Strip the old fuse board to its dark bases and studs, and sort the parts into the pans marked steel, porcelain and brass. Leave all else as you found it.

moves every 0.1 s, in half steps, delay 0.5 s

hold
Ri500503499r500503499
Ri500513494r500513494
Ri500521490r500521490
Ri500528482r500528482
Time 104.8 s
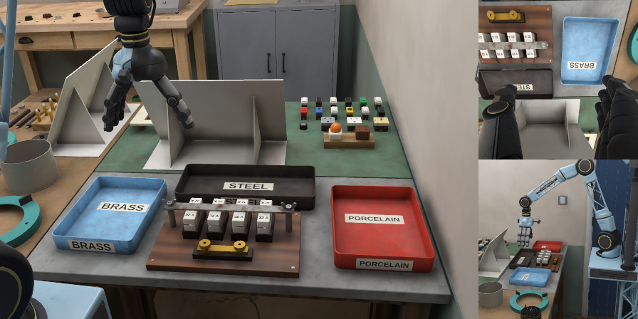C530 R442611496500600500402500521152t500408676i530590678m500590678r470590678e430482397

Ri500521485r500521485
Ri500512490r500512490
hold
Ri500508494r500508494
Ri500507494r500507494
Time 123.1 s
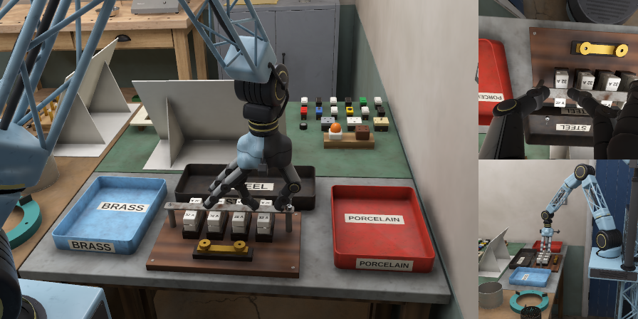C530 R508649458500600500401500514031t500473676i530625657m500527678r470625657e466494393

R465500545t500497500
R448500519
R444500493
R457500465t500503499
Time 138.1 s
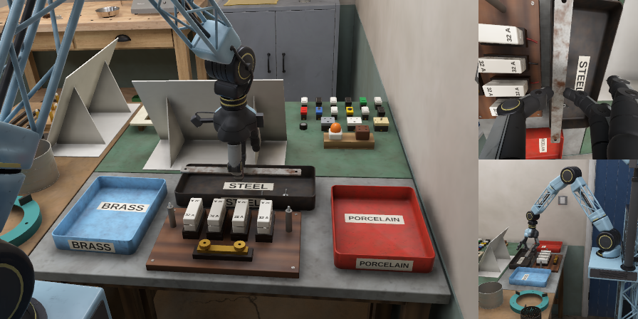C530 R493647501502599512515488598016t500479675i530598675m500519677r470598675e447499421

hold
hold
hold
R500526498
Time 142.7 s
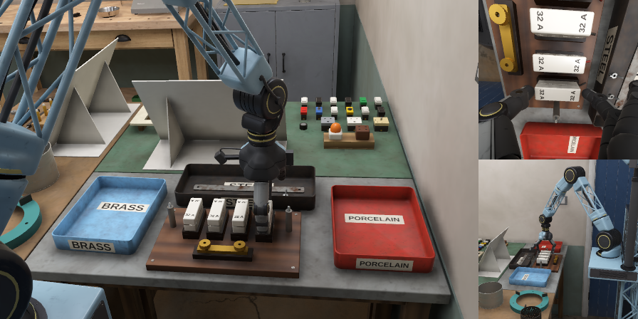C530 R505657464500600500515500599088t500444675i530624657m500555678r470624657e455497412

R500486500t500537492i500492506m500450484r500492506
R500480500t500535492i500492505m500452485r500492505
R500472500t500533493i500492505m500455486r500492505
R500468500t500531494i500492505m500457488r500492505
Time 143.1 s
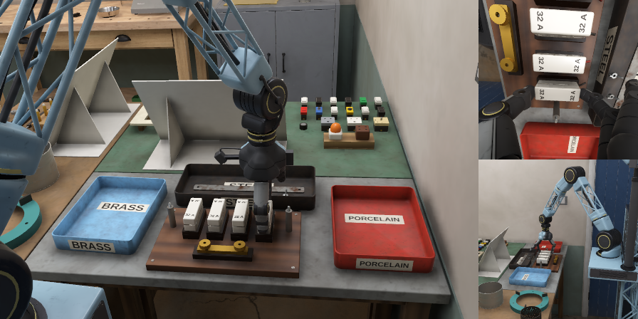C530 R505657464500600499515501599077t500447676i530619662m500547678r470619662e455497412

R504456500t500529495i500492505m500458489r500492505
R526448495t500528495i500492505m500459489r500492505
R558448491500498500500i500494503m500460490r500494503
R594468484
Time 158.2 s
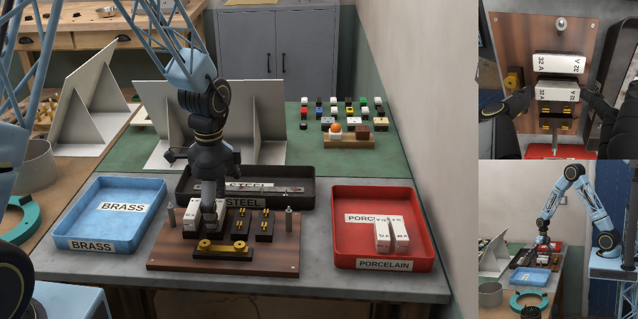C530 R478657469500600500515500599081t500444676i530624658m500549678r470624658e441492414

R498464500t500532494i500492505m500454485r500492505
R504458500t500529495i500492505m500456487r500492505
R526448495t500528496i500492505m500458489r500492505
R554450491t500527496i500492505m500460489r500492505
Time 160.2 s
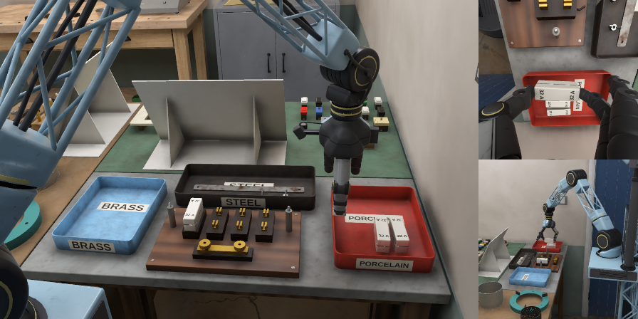C530 R552644457499600500524501597077t500446676i530598675m500547678r470598675e474506408

hold
hold
hold
R500524500500502500500
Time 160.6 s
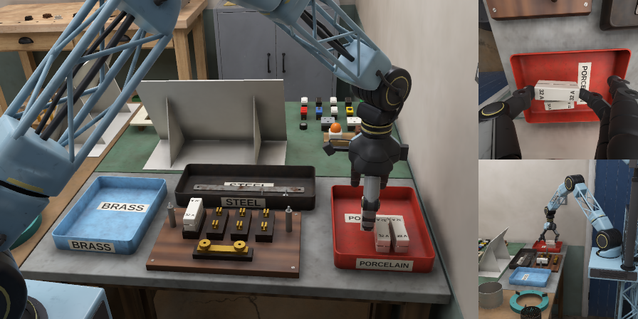C530 R561653456500600499525501597077t500446676i530598675m500547678r470598675e481513410

R500548500
R498560500
R498548500
R498530498
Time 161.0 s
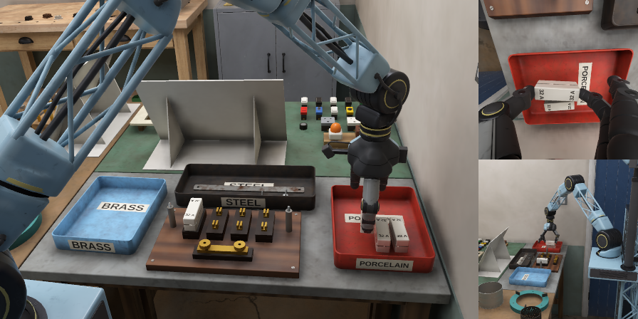C530 R561653456500600500525500597077t500446676i530598675m500547678r470598675e481514410

R500518500
R500508500e500504508
hold
hold
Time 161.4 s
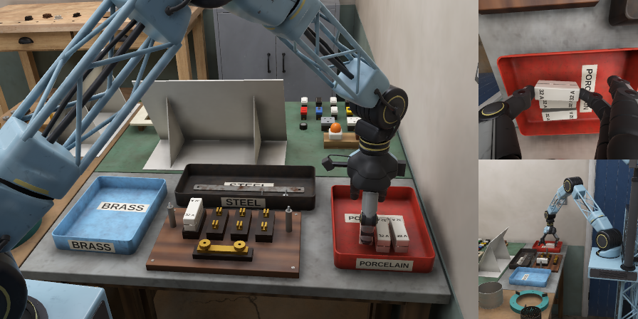C530 R561663456500600499525501597077t500446676i530598675m500547678r470598675e485518413

hold
Rt500519498m500470494
R500498500t500506500m500490499
Rt500499500m500500501
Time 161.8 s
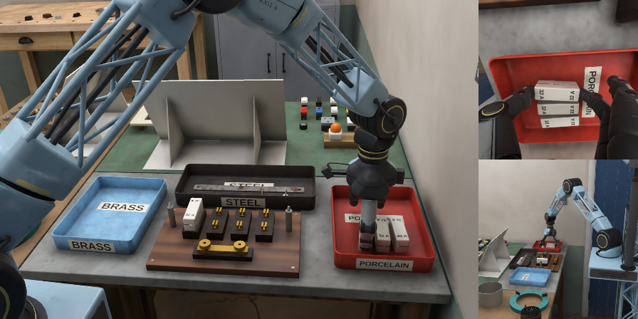C530 R561666456500600500525500597077t500446676i530598675m500547678r470598675e486520413

Rm500501500
Rt500499500
hold
Rt500497500m500502500
R500494500t500493500i500509495m500508500r500509495
R496470500t500490500i500515491m500513500r500515491
R488442500t500493500i500519487m500509500r500519487
R458418507t500498500i500517487r500517487
R426414511500498500500t500502500i500512491r500512491
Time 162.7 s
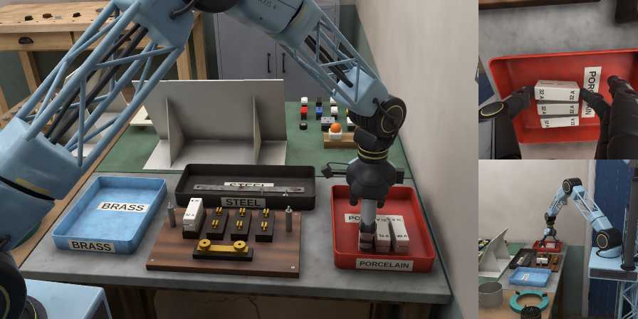C530 R561666456500600500525500597083t500443676i530598675m500549678r470598675e485519414

R392438518500496502500i500508493r500508493
R372470521500496502500
R364494523498494502500i500501499r500501499
R362498523i500505496r500505496
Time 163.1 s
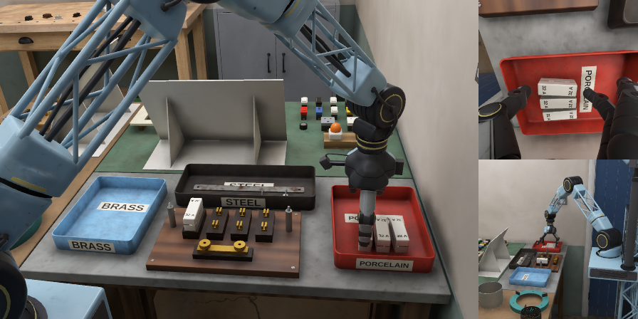C530 R559658456501600500525500597101t500436676i530613666m500560679r470613666e483516412

R362498523498496502500i500505496r500505496
R362500521500496502500
R362500521500494502500
R362500521
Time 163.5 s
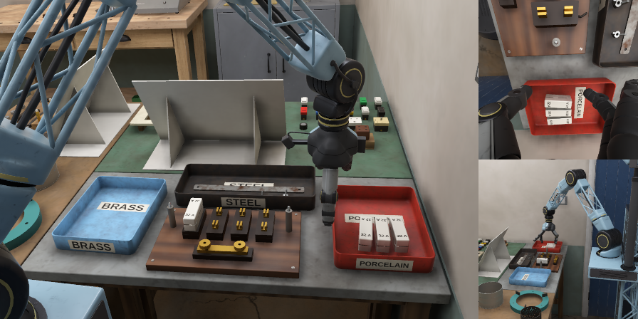C530 R537648459500600501523499597099t500438676i530620661m500560679r470620661e468503409

R364500523498496500500
R364500523498494500500
R362500523500494502500
R370504521500496502500
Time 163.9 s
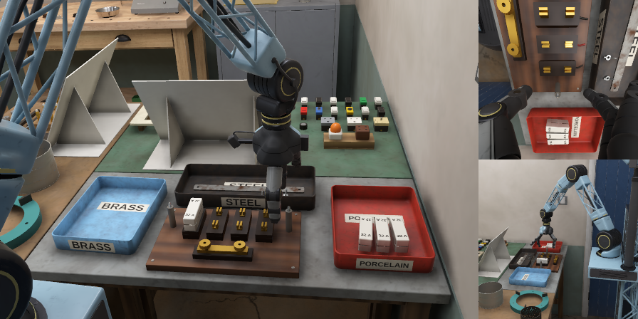C530 R510647464500600500520500598099t500438676i530624658m500560679r470624658e453495409

R402526516500498502500
R440546511500498502500i500502498
R476548502r500502498
R494532500
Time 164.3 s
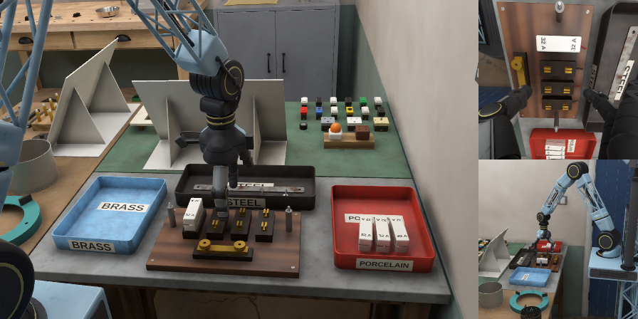C530 R478647469501600500516500599099t500438676i530623658m500560679r470623658e436488408

R500514500
hold
hold
hold
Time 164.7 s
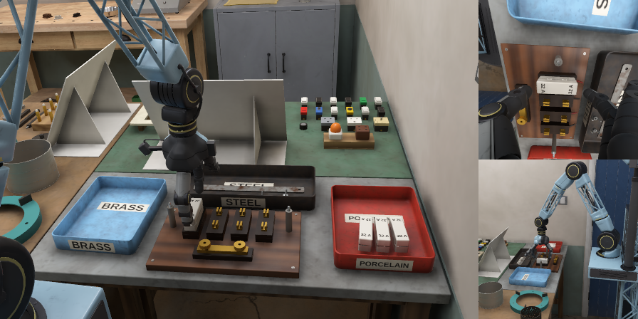C530 R464655471500600499515500599099t500438676i530623658m500560679r470623658e432490413

R500502500t500503500i500502498m500498500r500502498
Rt500507500m500494500
R500502500t500510500m500491500
Rt500510500m500489500
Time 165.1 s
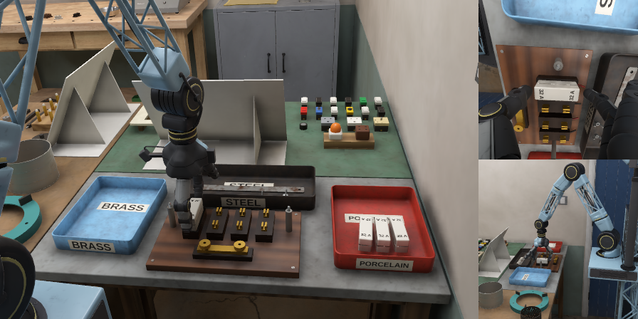C530 R464656471500600500515500599099t500438676i530623659m500560679r470623659e433491415

Rt500508500m500496500
R500500500t500494500m500496500
R500498500t500501500i500502498m500491499r500502498
R500496500t500515498i500499501m500471494r500499501
R500492500t500531495i500495504m500454486r500495504
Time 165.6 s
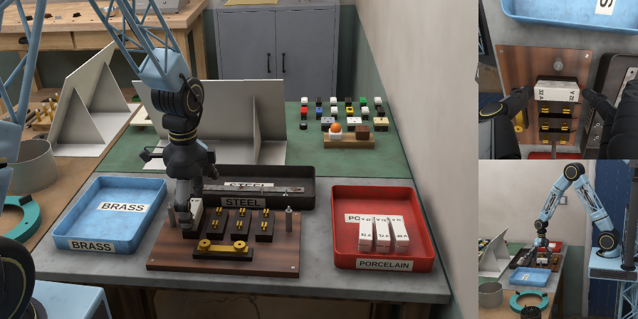C530 R464657471500600500515500599086t500444676i530622659m500554679r470622659e434491415

R500488500t500534494i500492506m500450483r500492506
R500480500t500536493i500491507m500447481r500491507
R500470498t500535493i500492506m500450483r500492506
R500466500t500532494i500492505m500453485r500492505
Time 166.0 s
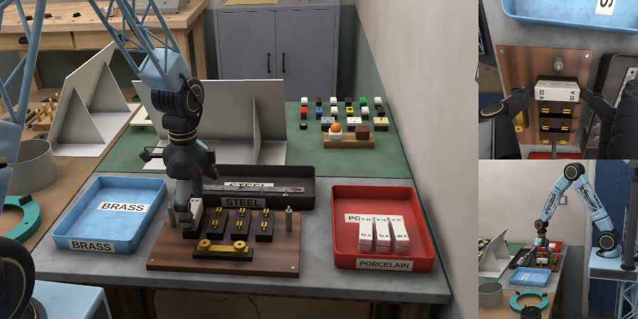C530 R464657471500600500515500599079t500445676i530621660m500547678r470621660e434491415

R506458500t500530495i500494504m500455487r500494504
R528450495t500528496i500495503m500457488r500495503
R560448491500502500500t500527496i500494503m500459489r500494503
R596466484500506500500i500495503m500460489r500495503
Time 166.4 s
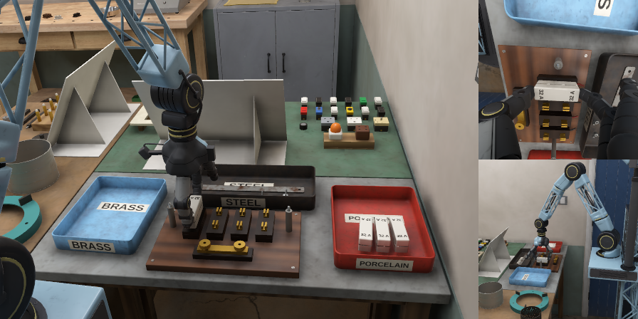C530 R464653471500600500515500599077t500446676i530613667m500546678r470613667e432489412

R622486480500508500500t500526496i500496502r500496502
R636500477498508500500i500496502r500496502
R638500479500508500500
R634500479500508500500
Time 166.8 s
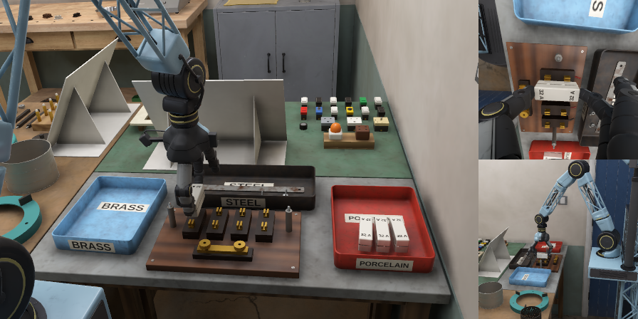C530 R469644470500600500515500599077t500446676i530605672m500546678r470605672e432486406

R634498477500508498500i500497501r500497501
R636500477500508498500
R636498479500508498500
R636500477500508498500i500497501r500497501
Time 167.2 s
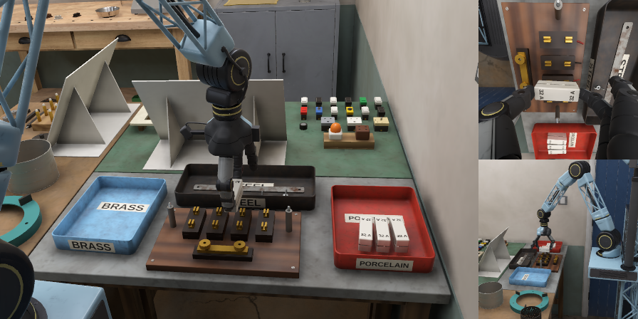C530 R495642466499600500520500598077t500446676i530600674m500546678r470600674e443489406

R634502479500508498500
R626518479502508498500
R612536482502508498500
R572552487t500527496m500458488
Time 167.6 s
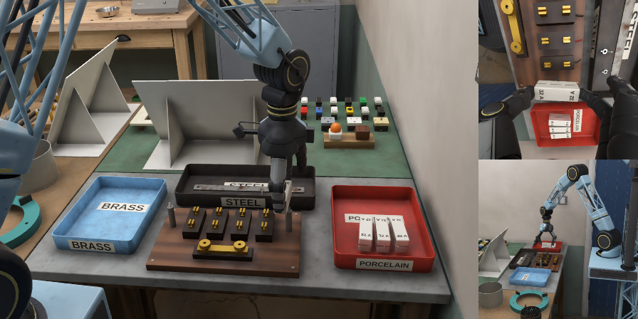C530 R523642462499600500526501597077t500446676i530597675m500546678r470597675e456495408

R532552495t500534493m500450483
R504534500500500498500t500536493m500447482
Rm500447481
Rt500537492
